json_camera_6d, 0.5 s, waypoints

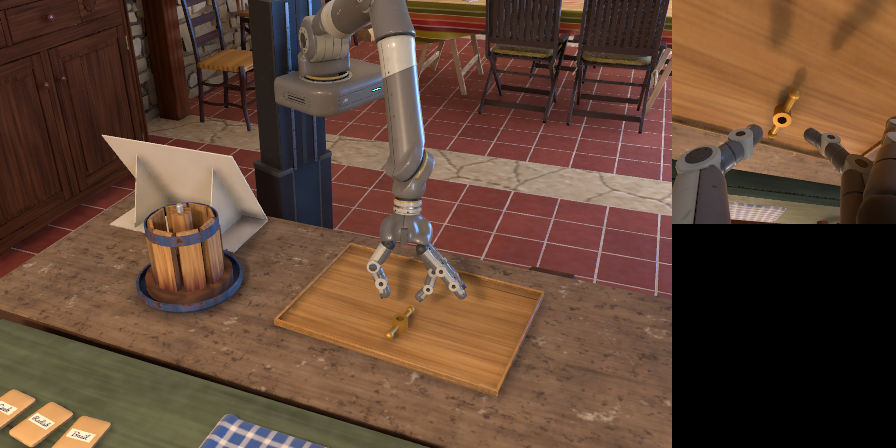R 148 145 1503, -3 97 22, 98 7 -17, 54, tips 0 -40 176, 30 125 157, 0 37 178, -30 125 157. Base. Camera 957, -2 -87 -49
{"arm": {"position": [0.148, 0.145, 1.503], "rotation": [0.177, -0.213, 0.961, 0.984, 0.066, -0.166], "gripper": 0.054, "thumb": [0.000, -0.040, 0.176], "index": [0.030, 0.125, 0.157], "middle": [0.000, 0.037, 0.178], "ring": [-0.030, 0.125, 0.157]}, "base": [0.000, 0.000, 0.000]}

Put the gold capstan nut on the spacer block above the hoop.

{"arm": {"position": [0.146, 0.156, 1.506], "rotation": [0.174, -0.210, 0.962, 0.985, 0.059, -0.165], "gripper": 0.054, "thumb": [0.000, -0.040, 0.176], "index": [0.030, 0.124, 0.157], "middle": [0.000, 0.037, 0.178], "ring": [-0.030, 0.126, 0.156]}, "base": [0.000, 0.000, 0.000]}
